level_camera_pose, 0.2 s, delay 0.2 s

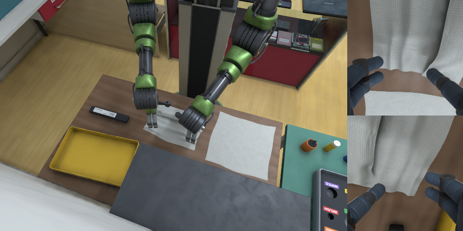R -111 835 444, 0 99 -11, 1 -11 -99, 54, tips 0 -36 146, 12 35 147, -12 35 147. L 69 845 380, -1 100 -4, 35 4 94, 59, tips 0 38 146, 12 -38 146, -12 -37 147. Base. Camera 902, -2 88 48, 100 2 0
R472709361500599489501489401054t500500500i500500500m500500500 L517711345499600496535504594059t500500500i500500500m500500500 B500500500

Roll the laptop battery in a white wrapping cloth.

R476708364505599489542488410058t500497500i500502500m500503500 L525707346497599490534510594060t500501500m500499500
